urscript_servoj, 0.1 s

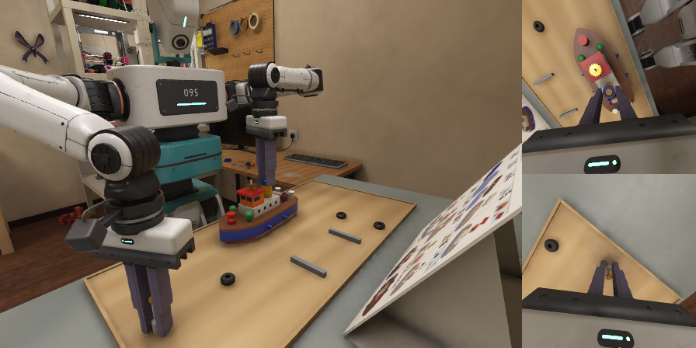R joints 105 49 -124 86 -78 69 93, 511 -336 844, 0 0 -100, -88 -48 0, 16. L joints 98 22 -90 105 -83 90 -26, 401 41 950, 1 0 -100, -95 32 -1, 31. Torso joints 339. Base. Camera 837 -449 1161, -65 70 -29, 74 67 -3
servoj([1.8285, 0.8593, -2.1607, 1.4989, -1.3670, 1.1990, 1.6270]) # right
rq_move(223) # right
servoj([1.7023, 0.3799, -1.5752, 1.8250, -1.4469, 1.5780, -0.4525]) # left
rq_move(192) # left
set_torso([0.339])
set_base([0.000, 0.000, 0.0000])

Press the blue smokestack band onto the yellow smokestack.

rq_move(255) # right
rq_move(170) # left
set_base([0.000, 0.000, -0.0003])
